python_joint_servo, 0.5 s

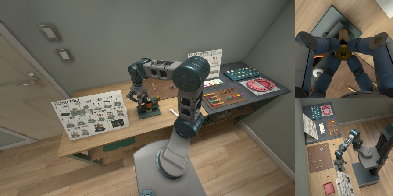R joints 45 -79 10 107 -1 63 36, 469 82 996, 0 0 -100, 100 -3 0, 22, tips 0 -21 156, 20 0 157, 0 20 156, -21 0 156. Torso joints 593. Base. Head -15 50. Camera 15 143 1561, 62 -17 -77, -26 -97 0
arm.servo_j([0.783, -1.377, 0.172, 1.874, -0.009, 1.093, 0.636])
arm.gripper.move(0.022)
arm.move_thumb(0.000, -0.021, 0.156)
arm.move_index(0.020, 0.000, 0.157)
arm.move_middle(0.000, 0.020, 0.156)
arm.move_ring(-0.021, 0.000, 0.156)
torso.move(0.593)
base.move(0.000, 0.000, 0.000)
head.move(-0.264, 0.871)

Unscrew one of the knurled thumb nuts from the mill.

arm.servo_j([0.846, -1.448, 0.207, 1.825, -0.005, 1.109, -0.564])
arm.gripper.move(0.008)
arm.move_thumb(0.000, -0.012, 0.151)
arm.move_index(0.005, 0.000, 0.148)
arm.move_middle(0.000, 0.006, 0.149)
arm.move_ring(-0.006, 0.000, 0.148)
